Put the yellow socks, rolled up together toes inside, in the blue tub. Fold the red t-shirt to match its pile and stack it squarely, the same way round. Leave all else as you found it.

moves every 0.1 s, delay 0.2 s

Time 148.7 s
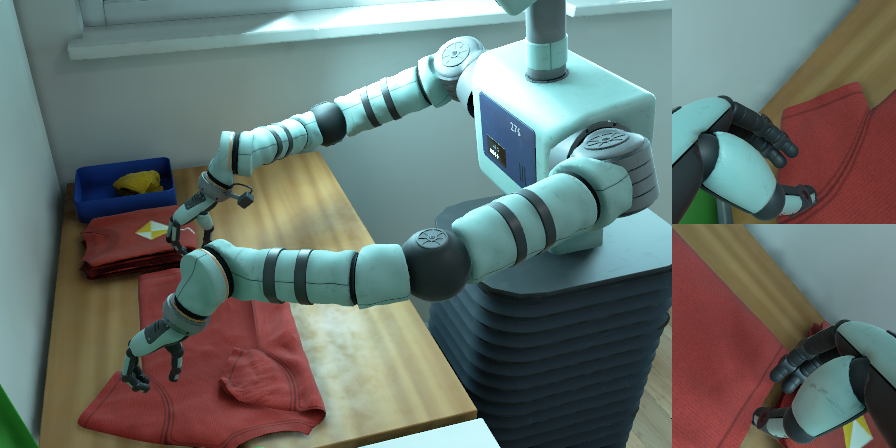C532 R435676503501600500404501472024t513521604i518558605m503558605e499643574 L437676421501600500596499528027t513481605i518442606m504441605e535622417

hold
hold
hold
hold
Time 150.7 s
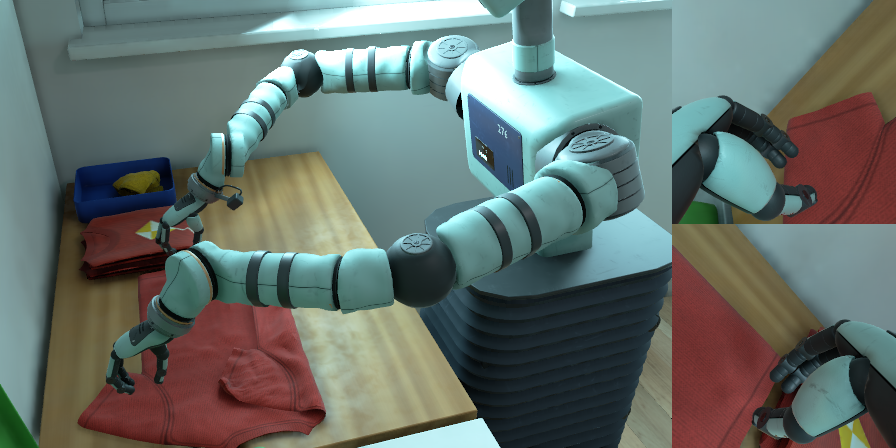C532 R433676503500600500404500472024t513521604i518558605m503558605e487616576 L434676420500600500596500528027t513481605i518442606m504441605e530622415

hold
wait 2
R501498500 L502497501
Re499503499 L502496501e498502500
R502497500 Le498505497
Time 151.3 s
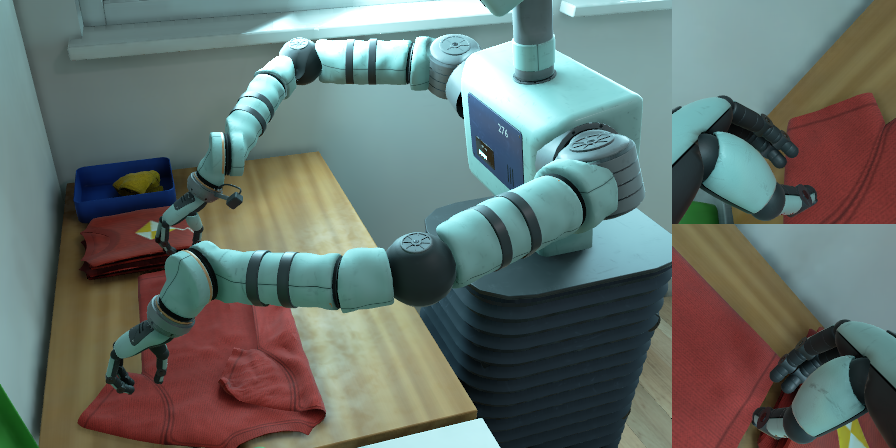C532 R432675503500600500404500472024t513521604i518558605m503558605e487609575 L434675420500600500596500528027t513481605i518442606m504441605e530622415

Re496506501 L502498500e498507495
R501496500e496507502 Le498507493
Re495508503 L502496500e497509491
Re494510503 Le496511490
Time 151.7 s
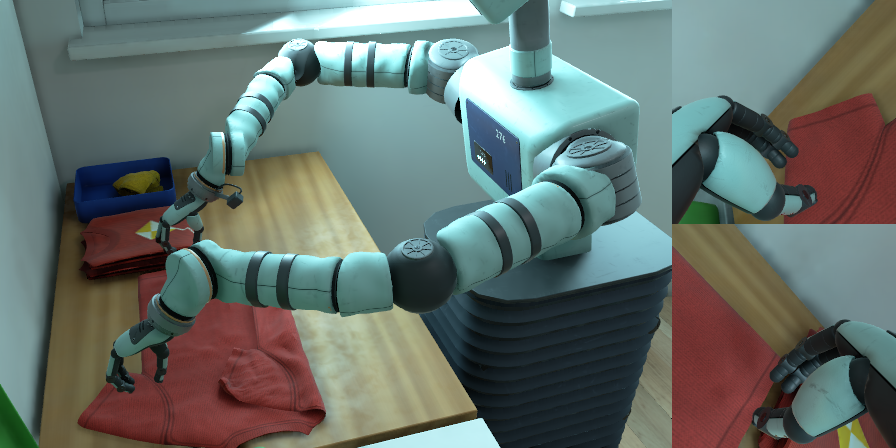C532 R433675503500600500404500472024t513521604i518558605m503558605e486610575 L434675421500600500596500528027t513481605i518442606m504441605e530623413

Re493511503 Le496513489
Re493512503 Le495514489
Re493513503 Le495514490
Re493513503 Le494514491
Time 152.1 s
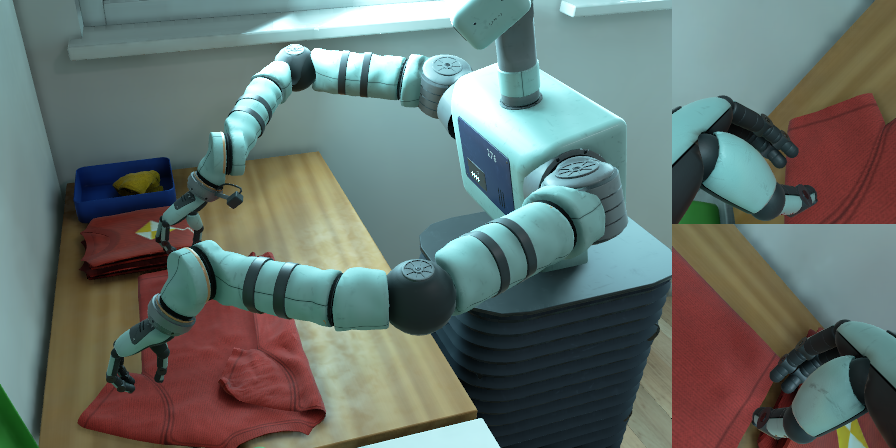C532 R433675503500600500404500472024t513521604i518558605m503558605e484614578 L435675420500600500596500528027t513481605i518442606m504441605e530627407

Re493514503 Le494515491
Re493516502 Le493516492
Re493515502 L501498500e493515493
R501498500e494514501 Le493514494
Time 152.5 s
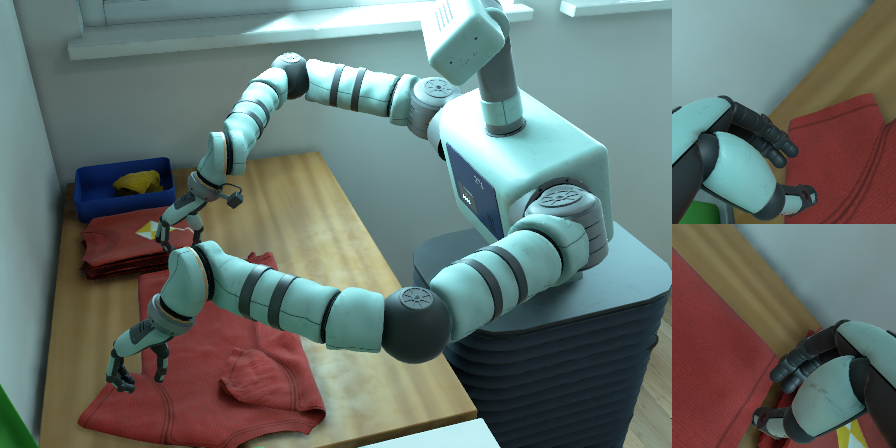C532 R433675503500600500404500472024t513521604i518558605m503558605e480621581 L435675420500600500596500528027t513481605i518442606m504441605e527635400

Re494513500 Le493513496
R501498501e495511499 L502498501e494511498
R501499501e496510499 L502499501e495510499
Re496509498 Le495508500
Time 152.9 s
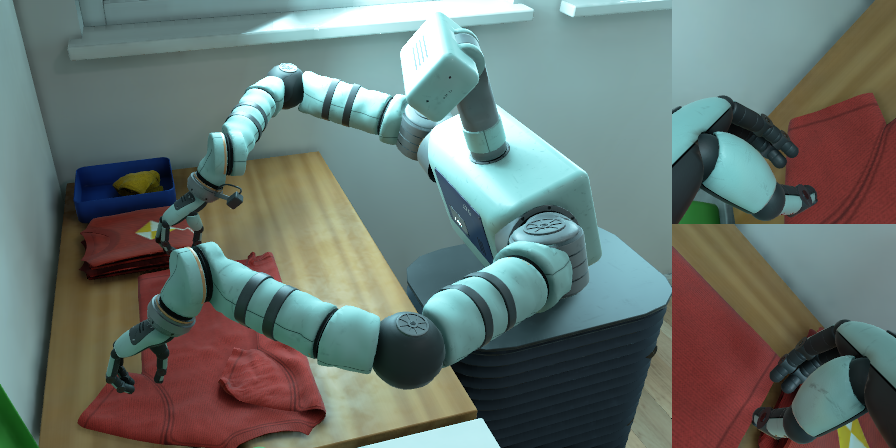C532 R433675503500600500404500472024t513521604i518558605m503558605e478626582 L434675420500600500596500528027t513481605i518442606m504441605e526640397

R501501500 L501500500
hold
R501499500
hold
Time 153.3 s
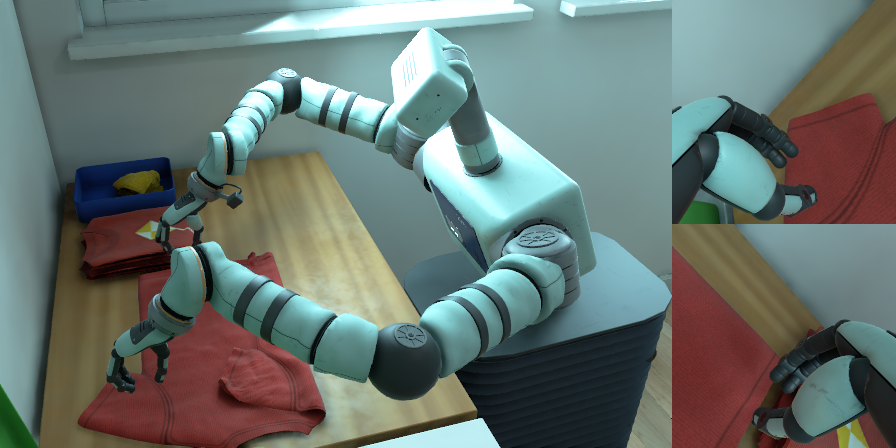C532 R432675503500600500404500472024t513521604i518558605m503558605e477628582 L435675420500600500596500528027t513481605i518442606m504441605e525641396

hold
hold
R486505494501500500500 L484506497
R473510487503500501500 L468511494
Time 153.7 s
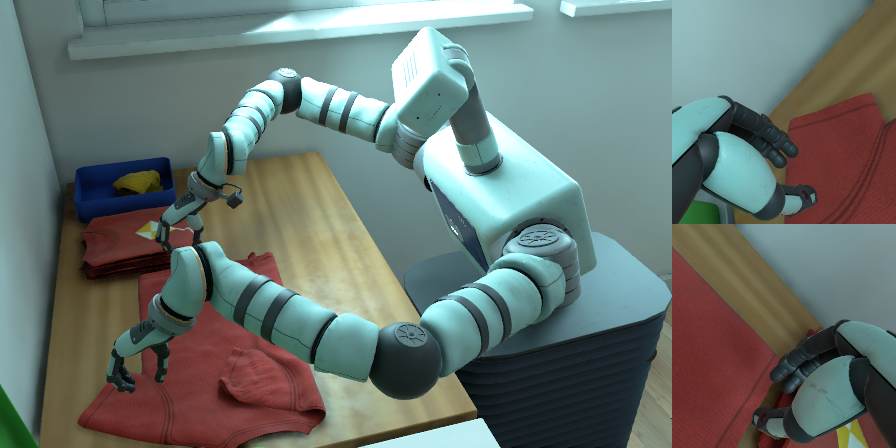C532 R433675503500600500404500472024t513521604i518558605m503558605e477628582 L435675420500600500596500528027t513481605i518442606m504441605e525641396

R469514486503499501500 L464514493
R473513488502499501500 L469512493499499501500
R482509492502500501500 L479509496
R490508495 L488508498
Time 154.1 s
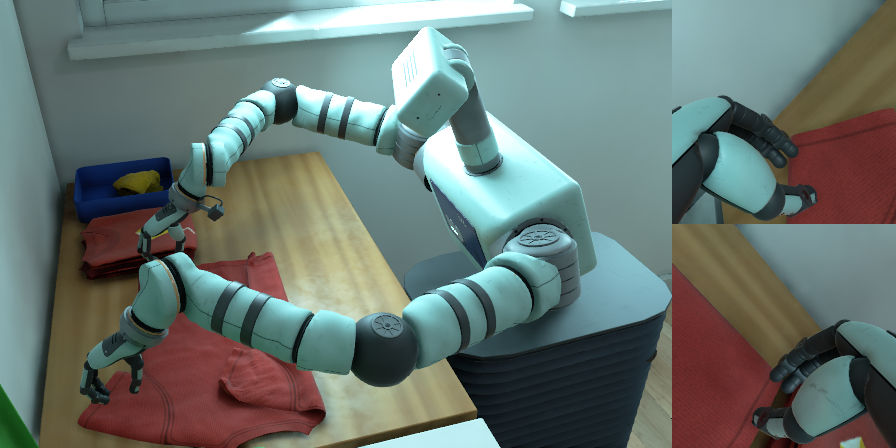C532 R423679499500600503404501471024t513521604i518558605m503558605e474631574 L423680418501600501596499528027t513480605i518442606m504441605e518644405

R495508498 L495508499
R499508500500500501500 L500508499
R501506500 L502507500
R501505500 L502506501
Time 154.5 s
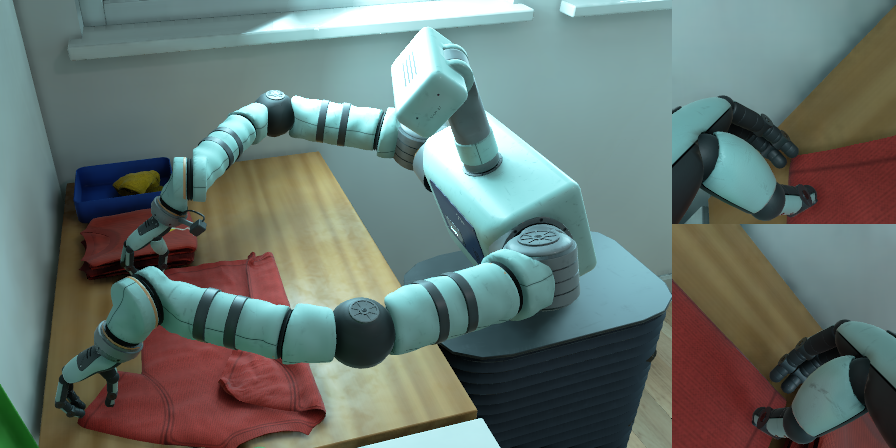C532 R417684496499600505404501471024t513521604i518558605m503558605e473635569 L416684416500600500596500529027t513480605i518442606m504441605e513646414

R501505500 L502504501
R501504501 L502503501
R501502501 L502503501
R501501500 Lt500499500
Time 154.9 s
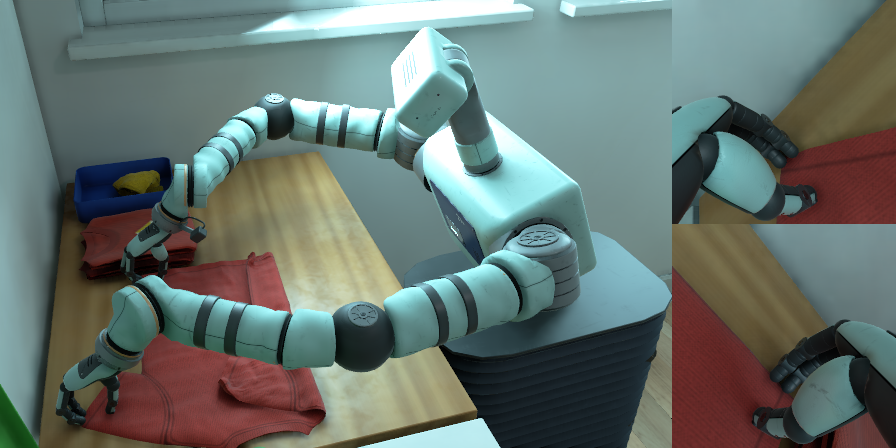C532 R417687496499600505404500471024t513521604i518558605m503558605e473637569 L416687416499600500596501529026t513481605i518442606m504441605e513647414

Li500500499
Rt500499500
L502502500
R501501500t500501500i500498500m500498500 L502502500t501497500i500502500m500502500
R504501501t500503500i500496500m500495500 L505502501t501495500i500503500m500504500
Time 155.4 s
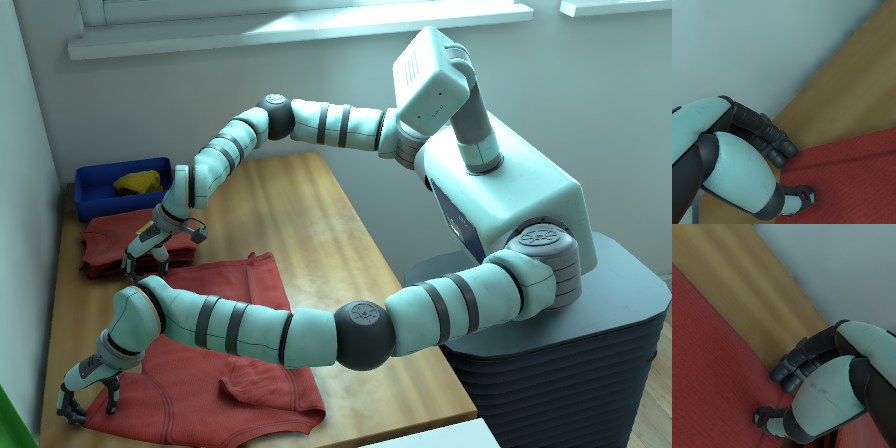C532 R417687496499600505404500471023t513522604i518558605m503558605e473637569 L416687417499600500596501529026t512480604i518441605m504441605e513648414

R507501502 L508502502m500504500
R507501502t500502501i500496500m500495500 L508502502t501496500i500503500m500504500
R506501502t500501501i500496500m500495500 L507502501t501498500i500503500m500504500
Rt500501501i500496500m500495500 Lt500498501m500504501
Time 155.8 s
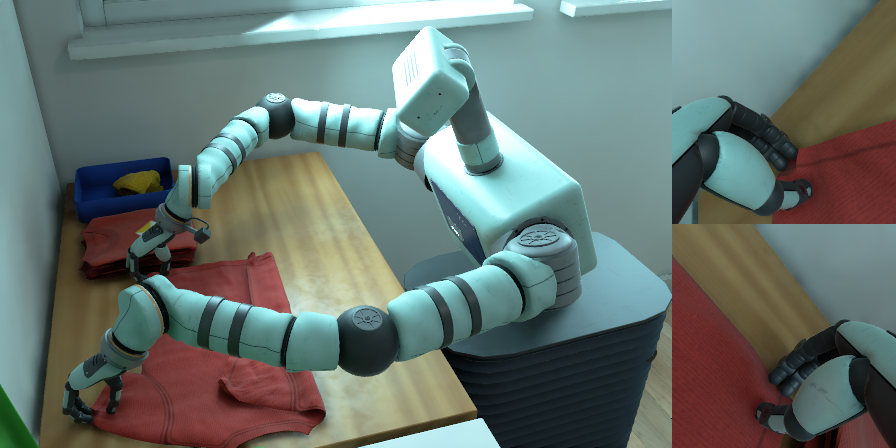C532 R418687497498600505404500471016t513526604i518555605m503554605e473637570 L418687417499600500596501529017t512474604i517444605m504445605e514648412

Rt500502500i500496500m500495500 Li500503501m500504501
Rt500503500i500496500m500495500 Lt500498501i500503501m500505500
Ri500496500m500495500 Lt500496500i500504500m500506499
Rt500503500i500495500m500495500 Lt500495500i500506500m500506500
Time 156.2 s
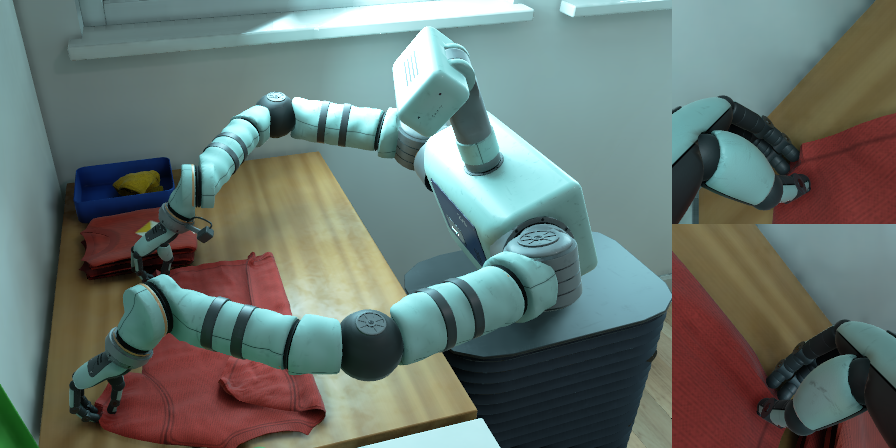C532 R419687497498600505404500471008t513529604i518550605m503548605e473636570 L419687417499600500596501529010t513471604i517446605m504449606e515648410

Rt500503500i500495500m500495500 Lt500495500i500506500m500505500
Rt500503500i500495500m500494500 L501502500t500495500i500505500m500505500
Rt500504500i500495499m500494499 Lt500494500i500507500m500506500
Rt500505500i500494499m500495499 Lt500493499i500507499m500506499
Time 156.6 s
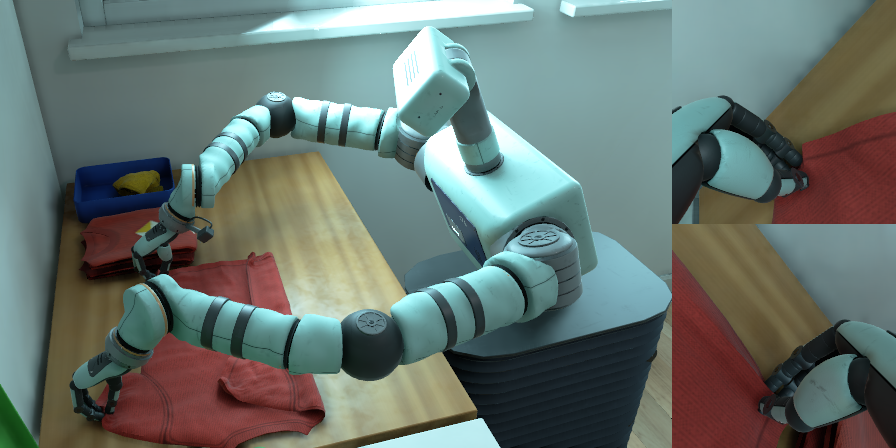C532 R419687497498600505404500471000t513531604i518545606m503543606e473636570 L419687417499600500596501529001t513467605i517452606m504456606e515648410

Rt500501500 Lt500496499i500507499m500506499
Ri500494498 Lt500492498m500504498
R501502500t500508498i499495498m501496498 Lt501483495i499508497m501507497
Rt501516495i498491497m501494497 L502502500t502476490i499512494m501509495
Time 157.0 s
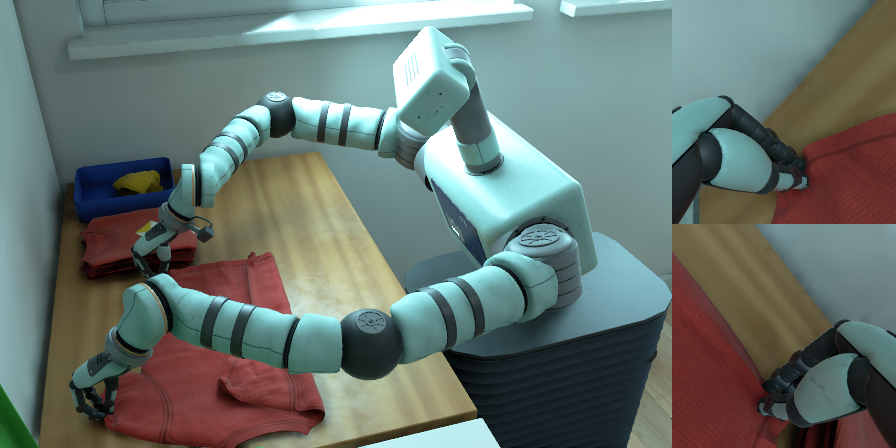C532 R419687497498600505404500471000t513530605i518543606m503540606e473636570 L419687417499600500596501529000t512467606i518458606m503458607e515648410

R502499500t502523491i498487494m501491495 L503498500t503473489i499513494
R502496500500500501500t502524490i498485493 L505493500t503473489i499512494m501511494
R503492501499500503500 L507486501
R505489502499500503500 L511480502
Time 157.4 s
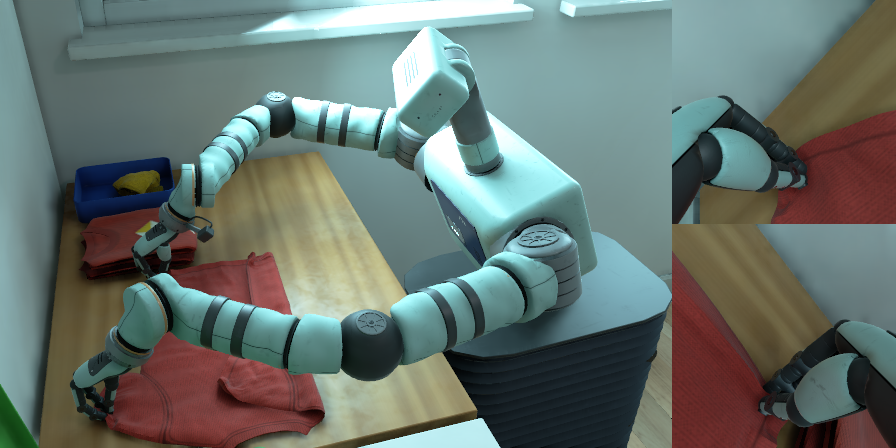C532 R420687497499600505404500471000t513532605i516543606m505540606e473636570 L419686417500600500596501529000t512466606i517461604m503457607e515648410

R508488502498500504500 L516476504
R509489502498500505500 L519474505500500501500
R509490503498500506500 L523473506500500502500e511487484
R510490503497500507500i496487494 L526473507500500502500
